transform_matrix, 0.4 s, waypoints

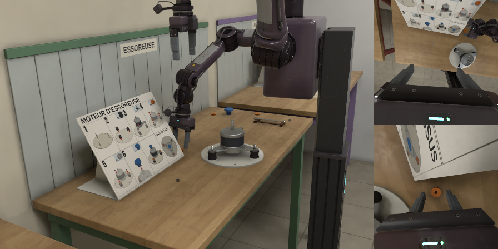R 493 62 30, 4 15 -99, 97 -25 0, 52. L 343 296 452, 0 0 -100, 0 -100 0, 110. Base. Camera -227 1443 619, 42 -85 -31, -90 -44 -3
right matrix: 0.245 0.969 0.036 0.493 0.957 -0.247 0.153 0.062 0.157 -0.003 -0.988 0.030; gripper: 0.052
left matrix: 1.000 0.000 -0.003 0.343 0.000 -1.000 0.000 0.296 -0.003 0.000 -1.000 0.452; gripper: 0.110
base: 0.000 0.000 0.000

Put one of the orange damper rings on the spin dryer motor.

right matrix: 0.244 0.969 0.037 0.493 0.957 -0.247 0.155 0.062 0.159 -0.002 -0.987 0.016
left matrix: 1.000 0.000 -0.002 0.343 0.000 -1.000 0.001 0.297 -0.002 -0.001 -1.000 0.452
